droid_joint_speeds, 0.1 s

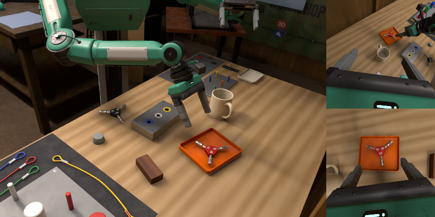R joints 69 -6 -70 63 -137 68 30, 727 200 936, 48 32 -82, 57 -82 1, 96. L joints -10 69 38 135 -104 75 18, 480 420 1137, 75 -21 -63, -27 -96 0, 110. Torso joints 638. Camera 1330 -94 1429, -78 23 -58, 24 97 6

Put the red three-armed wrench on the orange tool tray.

[0.06, 0.09, 0.03, 0.23, 0.04, 0.17, 0.08, 0.00, 0.00, 0.00, 0.00, -0.01, 0.00, 0.00, -0.01, 0.00, 0.000]
